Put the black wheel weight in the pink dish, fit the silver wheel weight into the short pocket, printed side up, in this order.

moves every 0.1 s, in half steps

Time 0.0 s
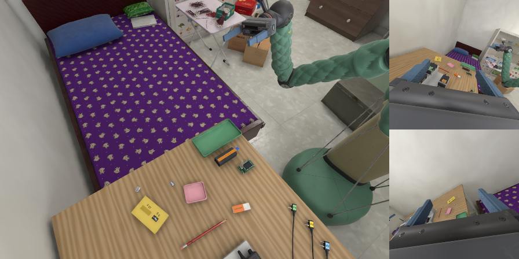C558 R537599401420509441447535577110e641700465 L583607202429507570570492571110e717679195

R504496499500500500460 L504498499
R493504479504498499460
R476514450510494498460
R462524425514492497460 L502496500
R457530412515490494460
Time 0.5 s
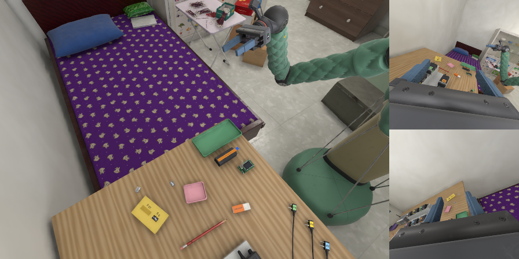C558 R530603390423515438444531577042e636696467 L583607202429507570570492571110e717679195

R456530408517490494477
R456530408517490494500e433448514
R455530406518490496500e431444512
R456532408518490496500e428444507
R456530408517490494500e422442500
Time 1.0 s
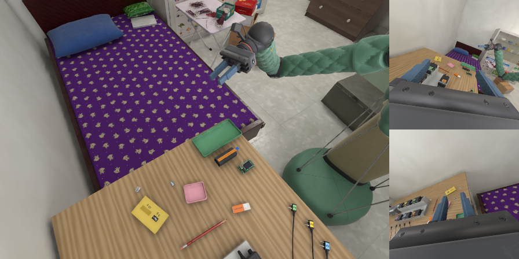C558 R517612365430529435439522576030e619684469 L583607202429507570570492571110e717679195

R456530408517490494500e419438496
R456530408517488494500
R456530410517488494500
R456528410518490496500
R456528408518490496500
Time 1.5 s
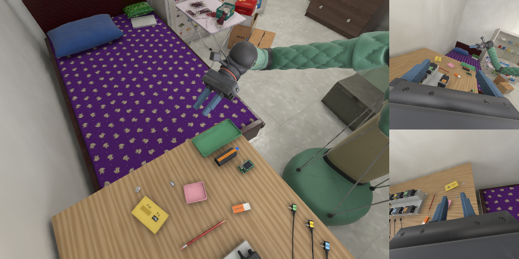C558 R504621341438543434432513573030e598667467 L583607202429507570570492571110e717679195

R456528410515490494500
R456528410515490494500
R459528413516490496500
R456528410518490496500e435498398
R456528408517490494500e440508387
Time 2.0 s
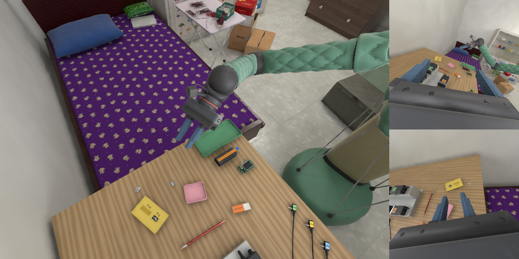C558 R491630318446555437427506568030e580660450 L583607202429507570570492571110e717679195

R456526408515490494500
R456528408515488494500
R456528408518488496500 L504496501
R459524415516490496500
R465522422514492497500
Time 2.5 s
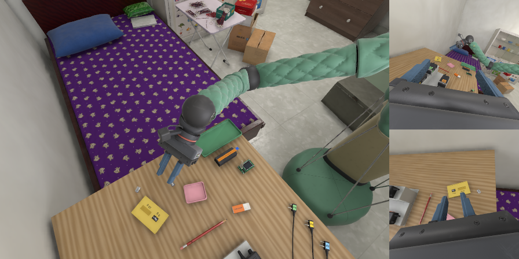C558 R479639295455567441421501561030e568659423 L583607202429507570570492571110e717679195

R477514444510494498500
R491504471
hold
R502494501500500500500
R502494500 L502498500
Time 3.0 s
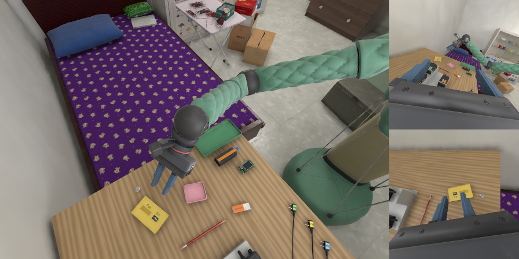C558 R476640289457569442420500559030e565657415 L583606202429507570570492571110e717679195

hold
R503496497e496496493 L502498500
Re488472511
R502494501e484452526 L504496501
Re482444529
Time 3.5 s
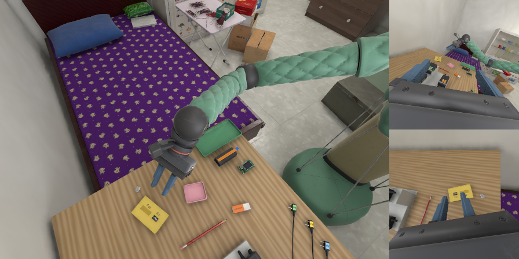C558 R476640289457569442420500560030e563652419 L583607202429507570570492571110e717679195

Re481442525
Re484446520
Re486446518
Re487446513
Re486446509
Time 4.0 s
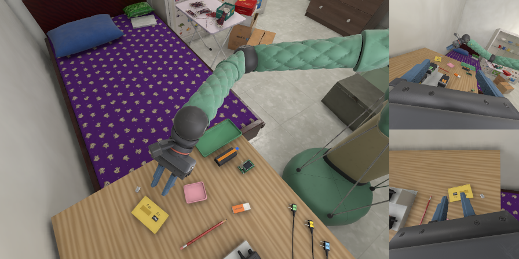C558 R476640289457569442420500560030e559636427 L583607202429507570570492571110e717679195

Re487450507
Re489452505
Re490454502
Re489452498
Re490464494
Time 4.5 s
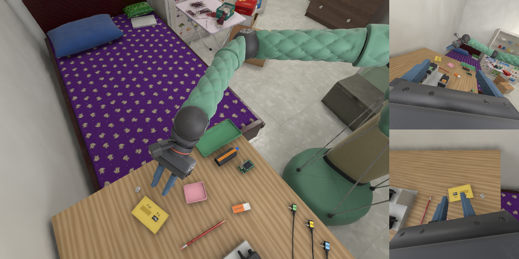C558 R476640289457569442420499560030e557621432 L583607202429507570570492571110e717679195

hold
hold
hold
R494528483
R484562467
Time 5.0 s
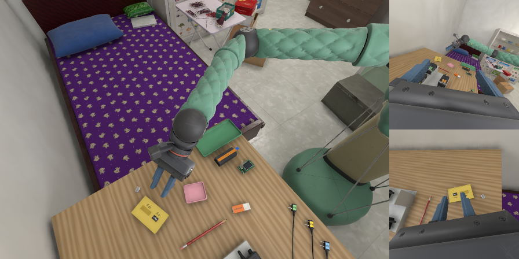C558 R475644287457569442420500559030e557619432 L583606202429507570570492571110e717679195

R479588454
R476588452e491542434
R480576459e492534440
R486558468
R490540476
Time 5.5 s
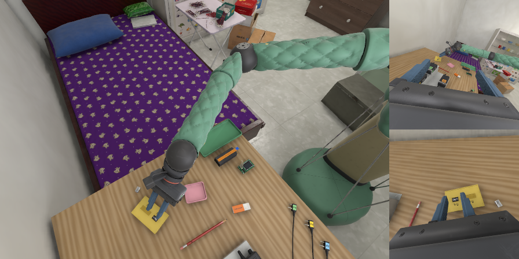C558 R469665277457570442419500559030e555628420 L583607202429507570570492571110e717679195

R494528483
R495520489
R500514490
R501504496
hold
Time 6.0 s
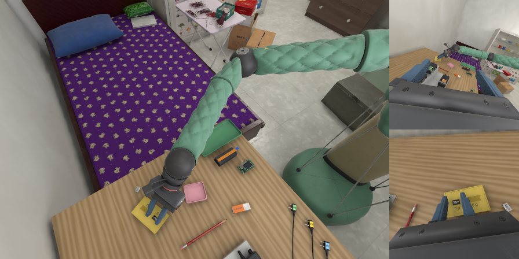C558 R467670274457569442420500559030e555631416 L583607202429507570570492571110e717679195

hold
R502496500
hold
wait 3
R504494501
R504490501
